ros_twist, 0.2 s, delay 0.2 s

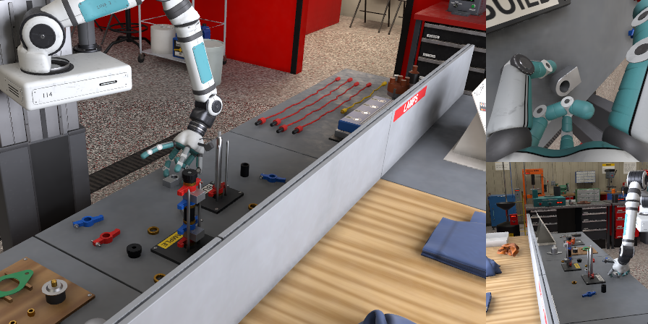R 297 266 847, 15 -64 -76, -87 -45 21, 112, tips 0 -39 147, 108 -35 132, 67 92 131, -23 32 147, 20 7 93. Camera 1576 -612 1670, -66 60 -44, 65 75 5

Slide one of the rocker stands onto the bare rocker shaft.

twist: {linear: {x: 0.000, y: 0.000, z: 0.000}, angular: {x: 0.00, y: 0.00, z: 0.00}}
gripper: {position: 0.113}
thumb: {thumb_x: 0.000, thumb_y: 0.000, thumb_z: 0.000}
index: {index_x: 0.000, index_y: 0.000, index_z: 0.000}
middle: {middle_x: 0.000, middle_y: 0.000, middle_z: 0.000}
ring: {ring_x: 0.000, ring_y: 0.000, ring_z: 0.000}
little: {little_x: 0.000, little_y: 0.000, little_z: 0.000}
